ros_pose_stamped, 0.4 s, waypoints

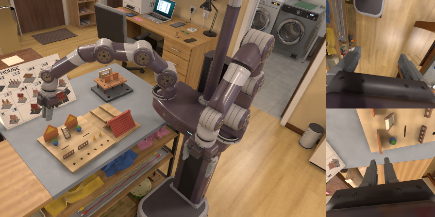R 523 -518 166, 25 2 -97, -7 100 0, 20. L 303 203 298, 0 0 -100, 0 100 0, 94. Base. Camera 867 450 1013, -62 -48 -63, -68 73 11
right_pose: {position: {x: 0.5225, y: -0.5180, z: 0.1663}, orientation: {x: -0.034, y: 0.991, z: 0.004, w: 0.127}}
right_gripper: {position: 0.0202}
left_pose: {position: {x: 0.3030, y: 0.2033, z: 0.2976}, orientation: {x: 0.000, y: 1.000, z: -0.002, w: 0.002}}
left_gripper: {position: 0.0940}
base: {forward: 0.0000, left: 0.0000, turn_left: 0.000}

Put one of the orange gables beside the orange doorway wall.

right_pose: {position: {x: 0.5231, y: -0.5149, z: 0.0986}, orientation: {x: -0.038, y: 0.991, z: 0.003, w: 0.130}}
left_pose: {position: {x: 0.3025, y: 0.2033, z: 0.2978}, orientation: {x: 0.000, y: 1.000, z: -0.002, w: 0.002}}
base: {forward: 0.0001, left: 0.0000, turn_left: 0.000}
